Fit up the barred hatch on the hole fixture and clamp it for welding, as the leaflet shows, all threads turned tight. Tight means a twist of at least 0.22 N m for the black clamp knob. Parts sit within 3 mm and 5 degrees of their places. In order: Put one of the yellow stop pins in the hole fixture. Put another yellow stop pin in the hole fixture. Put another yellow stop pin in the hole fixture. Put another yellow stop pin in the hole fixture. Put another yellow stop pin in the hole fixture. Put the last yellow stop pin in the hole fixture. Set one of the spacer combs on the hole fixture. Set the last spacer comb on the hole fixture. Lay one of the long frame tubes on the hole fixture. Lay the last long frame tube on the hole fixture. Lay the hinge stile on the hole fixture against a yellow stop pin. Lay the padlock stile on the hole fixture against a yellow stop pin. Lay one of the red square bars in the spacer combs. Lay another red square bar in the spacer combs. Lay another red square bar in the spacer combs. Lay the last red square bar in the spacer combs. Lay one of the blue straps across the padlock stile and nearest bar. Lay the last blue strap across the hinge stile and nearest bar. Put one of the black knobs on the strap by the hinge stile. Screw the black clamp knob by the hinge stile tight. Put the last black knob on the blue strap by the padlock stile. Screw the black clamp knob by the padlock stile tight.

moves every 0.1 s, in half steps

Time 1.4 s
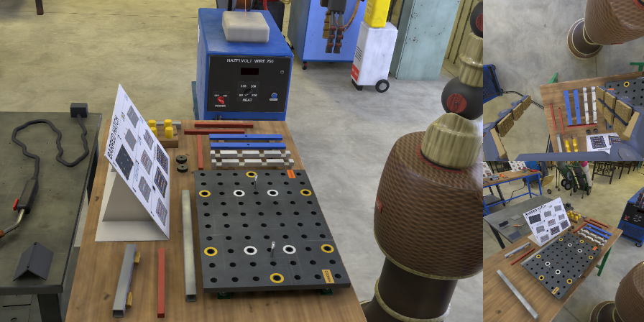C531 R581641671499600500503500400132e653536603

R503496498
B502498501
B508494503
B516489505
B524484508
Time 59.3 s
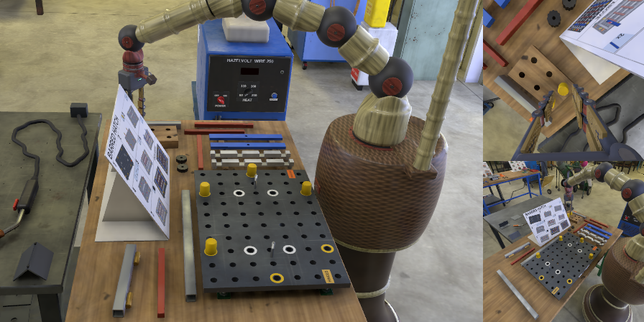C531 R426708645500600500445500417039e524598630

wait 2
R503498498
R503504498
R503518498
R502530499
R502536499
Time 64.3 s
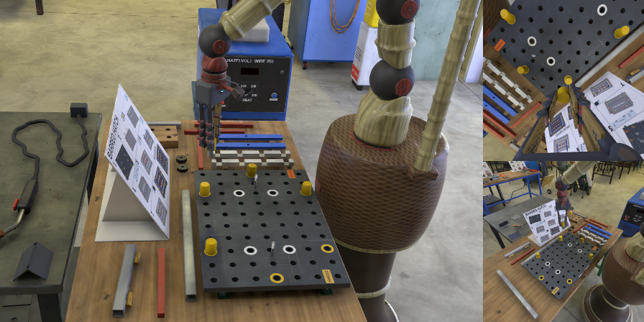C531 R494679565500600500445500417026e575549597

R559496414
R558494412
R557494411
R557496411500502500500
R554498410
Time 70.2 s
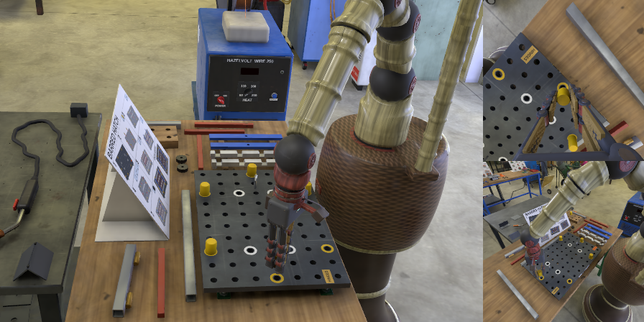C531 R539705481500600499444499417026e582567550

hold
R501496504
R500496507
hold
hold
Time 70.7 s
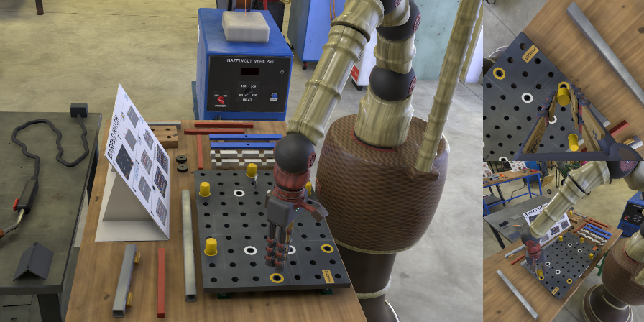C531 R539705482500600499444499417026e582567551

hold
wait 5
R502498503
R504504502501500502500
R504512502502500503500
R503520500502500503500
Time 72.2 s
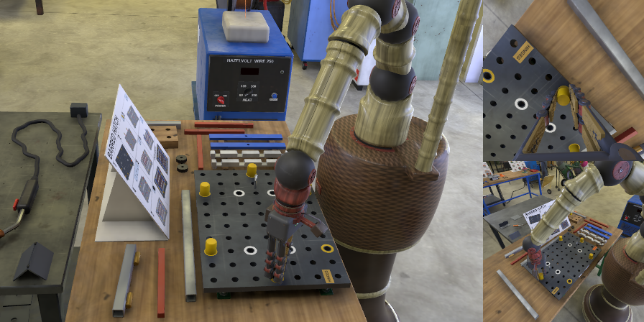C531 R539715482498600501444500417026e581572547

R501504502
hold
hold
R502498503500500500512
hold
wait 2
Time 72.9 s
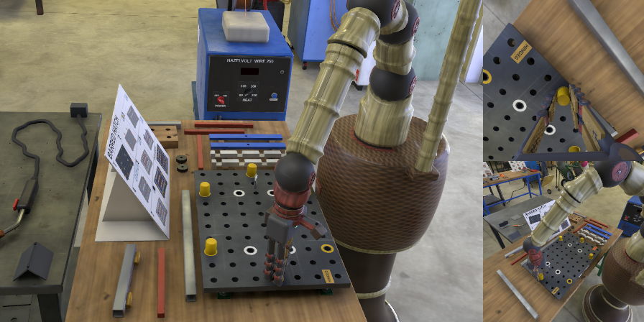C531 R539716482498600501444500417028e580573546

hold
hold
R501492502
R501488502
R501474502
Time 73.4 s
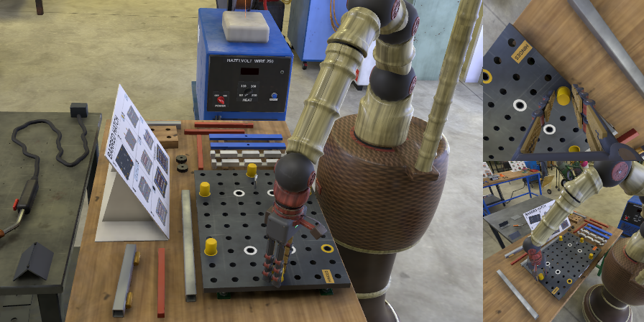C531 R539716482498600501444500417038e580573546

R502454503
R498438521
R494438553
R486450581
R480466600
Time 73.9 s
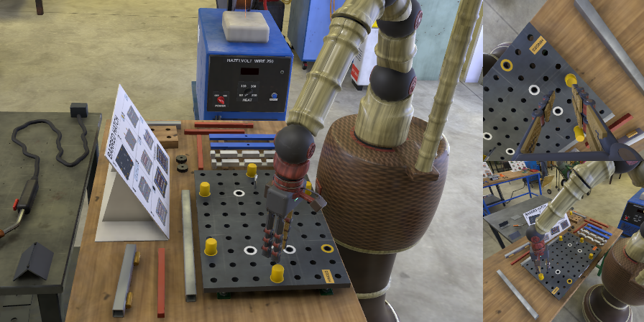C531 R537702491498600500444499417038e583562557

R477482607
R479490608
R480494610
R478496611502498499500
R474496609
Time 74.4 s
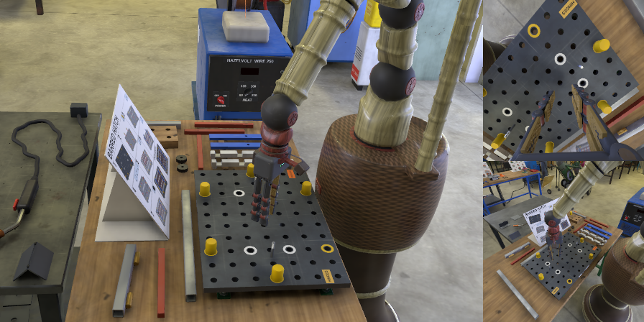C531 R530700521498600500445499417038e583555573

R471498608
R469498608
R466498607
R462496605
R458496603
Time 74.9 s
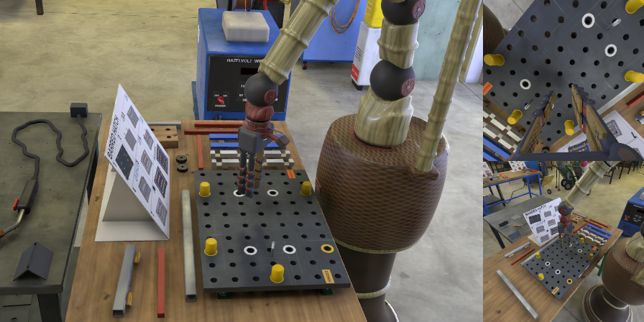C531 R521700550499600500445499417038e580551587

R454498601502500499500
R451498601
R447498599
R443496596
R440498596
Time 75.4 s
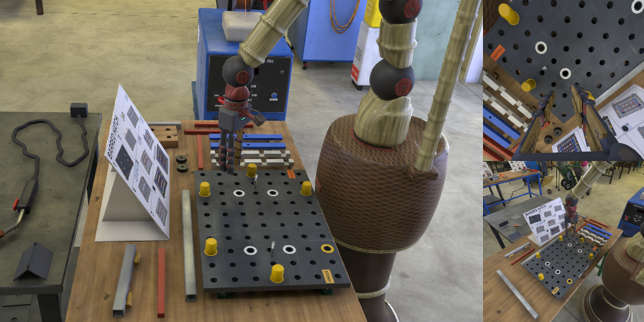C531 R507700576500600499445499417038e574552598

R438498593
R434498591
R430496588501500502500
R427496588
R425498585
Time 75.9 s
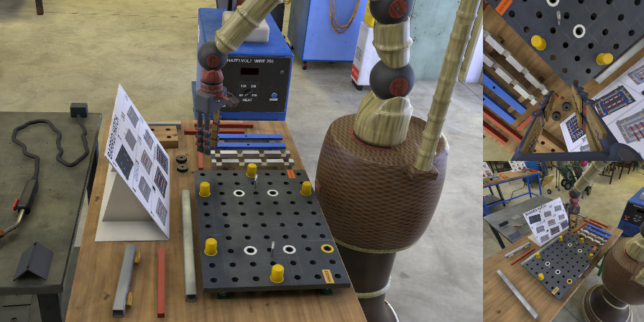C531 R488700600500600499445499417038e563556609

R423498581
R419498579
R418498578
R418496578
R418496575
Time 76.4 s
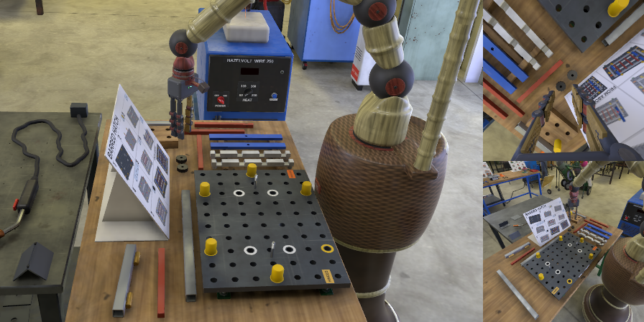C531 R466700622500600500445500417038e549566618

R418496575501500502500
R420498574
R419498572
R420498571501500502500
R422502570
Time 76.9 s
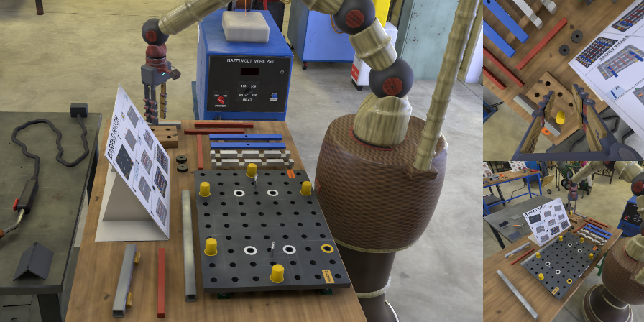C531 R443700642501600500445500417038e535580628

R427506566501500502500
R432510563
R442516553
R456526541
R473526524
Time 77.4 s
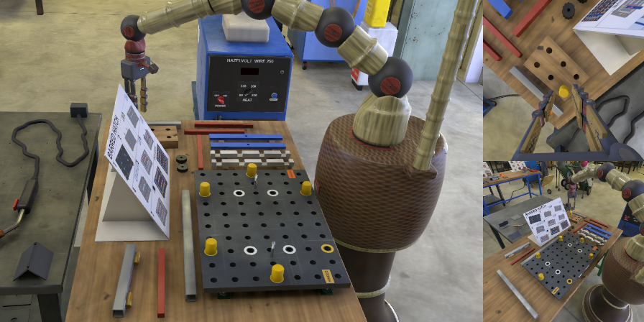C531 R425705658501600499445500417038e523601637

R490518507
R500506497
hold
hold
hold
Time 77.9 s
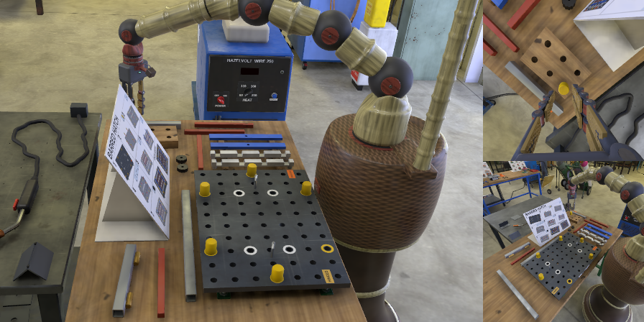C531 R424708659500600500445500417038e522604638

hold
hold
hold
R504494495
R505494494
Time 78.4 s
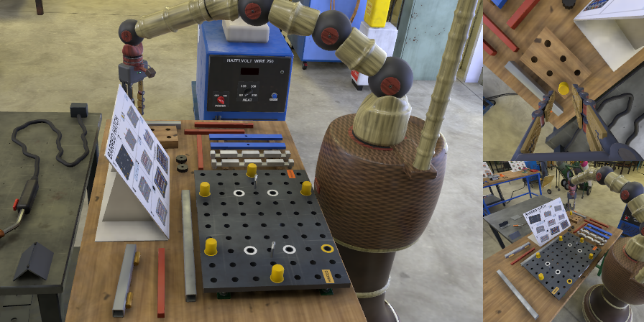C531 R424708659500600500445500417038e522604637

R504496495
hold
hold
hold
R503500498
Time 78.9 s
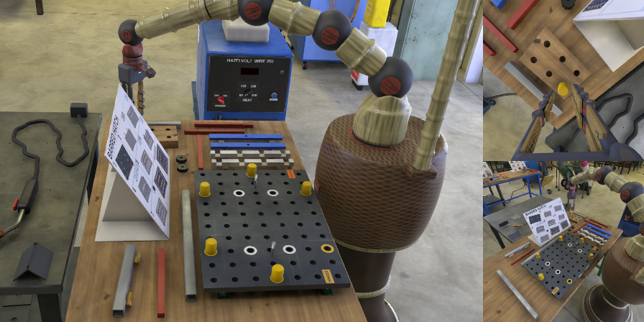C531 R424708659500600500445500417038e522604637

R503506498
R503518498
R503528498
R503534498
R503532498
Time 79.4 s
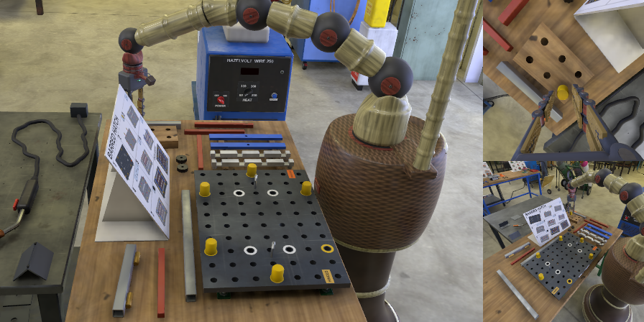C531 R424716659500600500445500417038e521607637

R503522498
R503510498
hold
hold
R503494498500500500462
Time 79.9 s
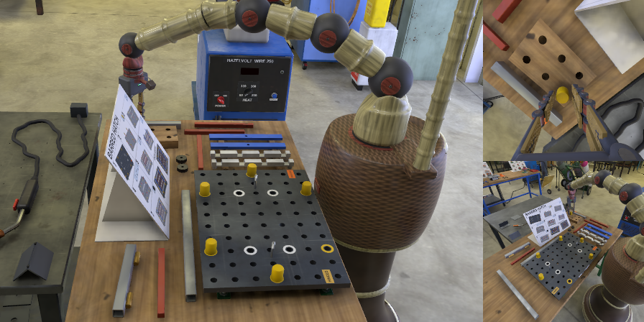C531 R424718658500600500445500417038e520609638

hold
hold
hold
R504496499
hold
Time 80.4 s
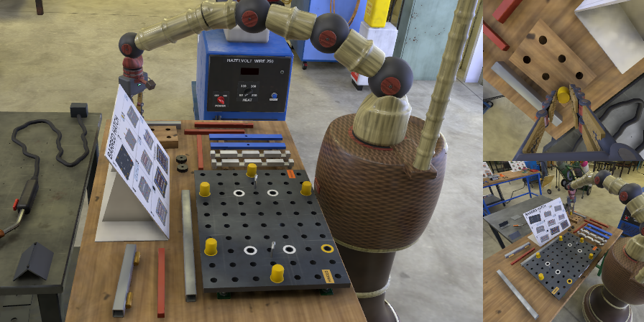C531 R424718658500600500445500417027e520610638

hold
hold
hold
hold
R503492498
R503484498
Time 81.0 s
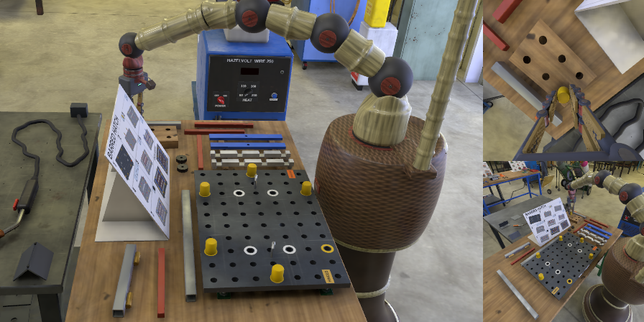C531 R424718658500600500445500417026e520609638

R503462498
R507442495
R522430479
R543432460
R561446440
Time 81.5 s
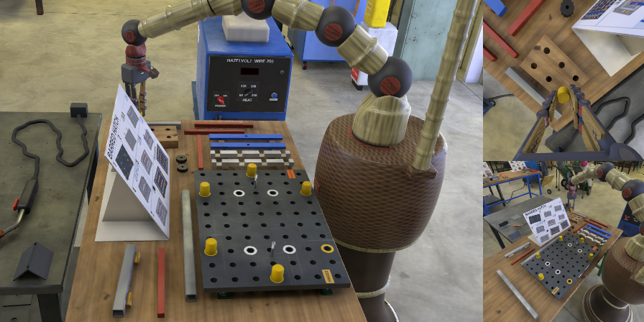C531 R428705655499600500445500417026e526596635

R571464428
R576480424
R576488424
R579494425
R578494423
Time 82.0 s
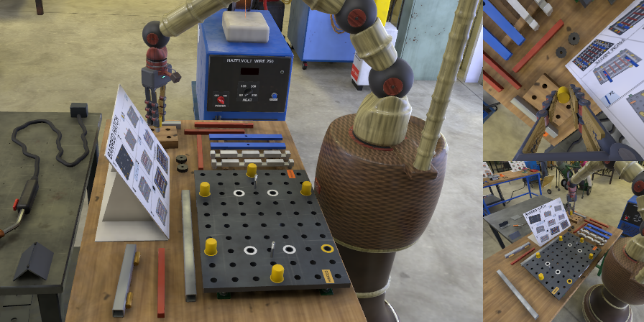C531 R448701635499600500445500417026e539576624

R578494423
R579496425
R579496425
R576496424
R576496424
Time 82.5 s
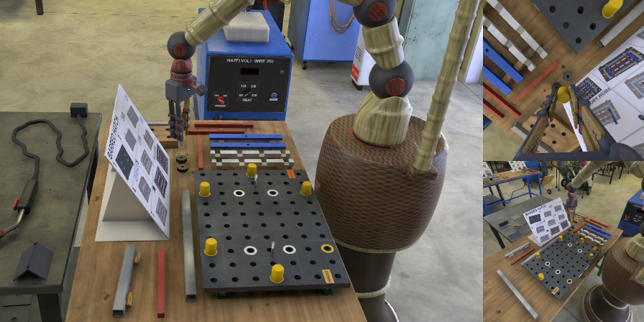C531 R469700614499600500445500417026e552564614

R577496426
R577494426
R577496426
R577496426
R576496427
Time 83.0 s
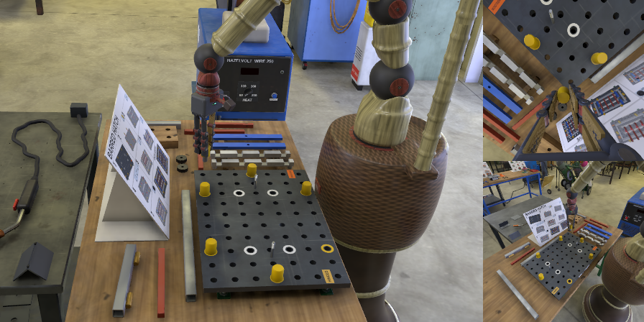C531 R490701593500600500445500417026e564557605

R577496429
R576496427
R577496426
R576496427
R577496429
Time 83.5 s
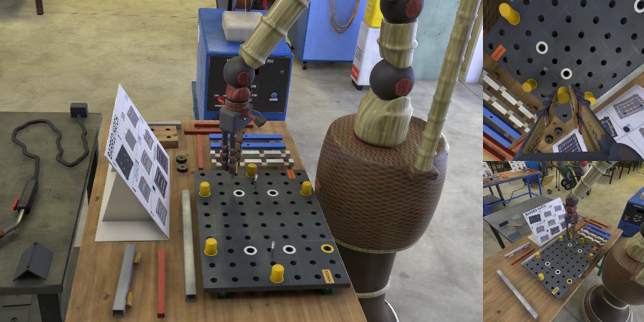C531 R511701572500600501445500417026e576552597

R577496429
R576494427
R576496427499500498500
R576496427
R576496427
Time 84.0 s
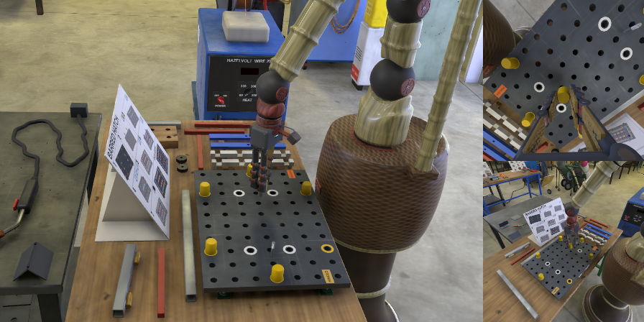C531 R532701552500600501445501417026e587549589

R575494425
R575496425
R576496427
R576496427
R572496429
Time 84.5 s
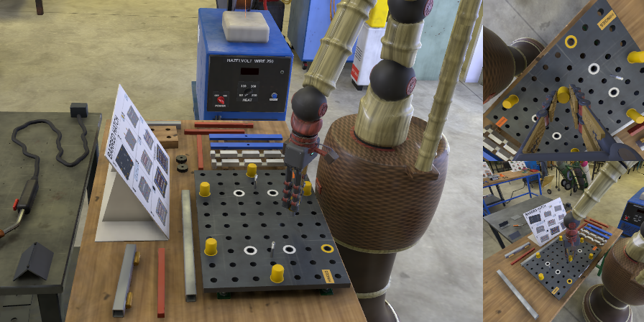C531 R553701531500600501445500417026e595549581

R570498429
R568502433
R561504437
R551508447
R540512460
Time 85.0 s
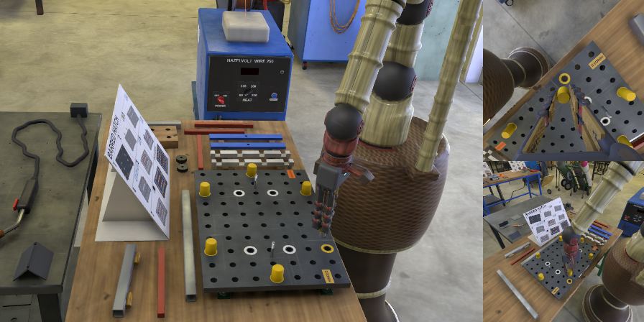C531 R570703514500600501445501417026e601551572

R524510478
R507506493498502501500
hold
hold
hold
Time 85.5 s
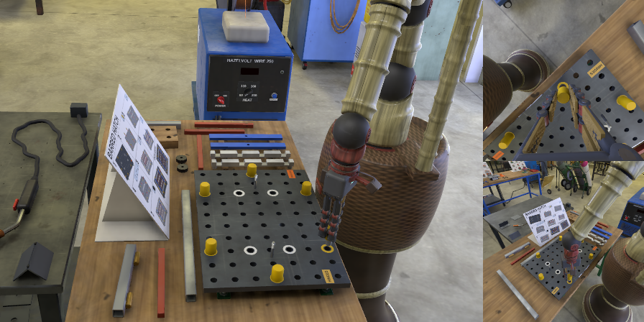C531 R573705511500600500444500417026e601552569

hold
hold
R502496503
R502496506
hold
R501496504
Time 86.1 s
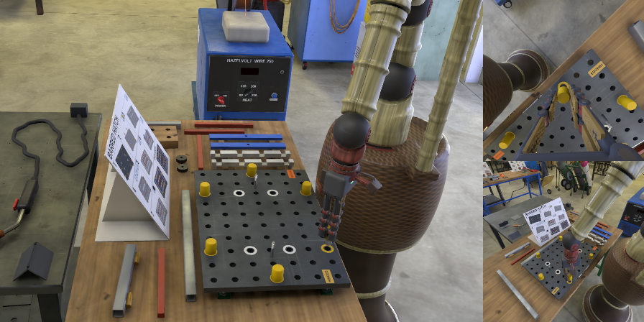C531 R573705511500600500444500417026e601552570

hold
hold
R501496502
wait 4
R502498503
R502502503
R502510503
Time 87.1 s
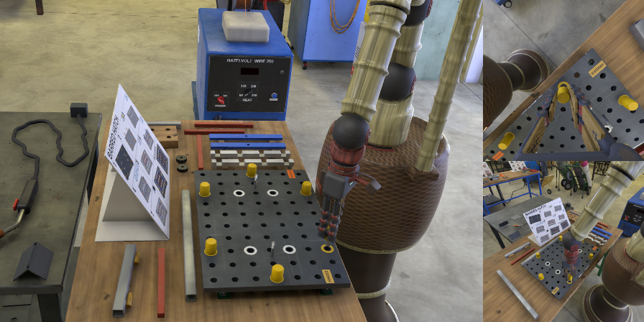C531 R573706511500600500444500417026e601553569

R503516500498500501500
R503520500
R502520503
R501520502
R501518502
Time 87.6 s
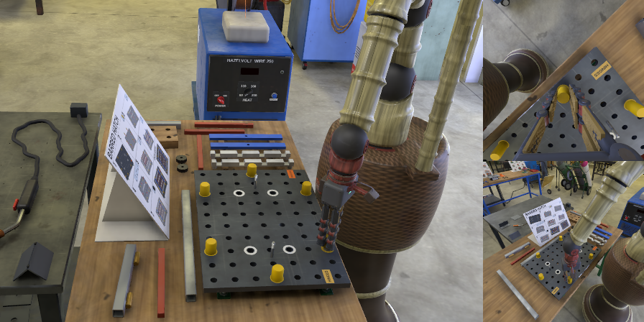C531 R573713511500600500444499417026e599556565

R501510502
R501504502
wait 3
R501496502500500500512
hold
hold
